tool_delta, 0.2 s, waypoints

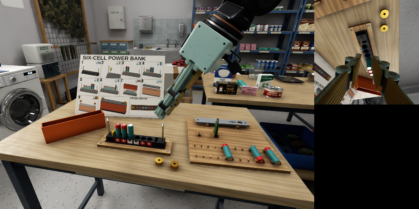R 27 206 445, -48 86 18, -51 -10 -85, 29. Base. Camera 363, 0 40 92, 100 -1 0

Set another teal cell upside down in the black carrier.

R516499479512509512500 B500500500
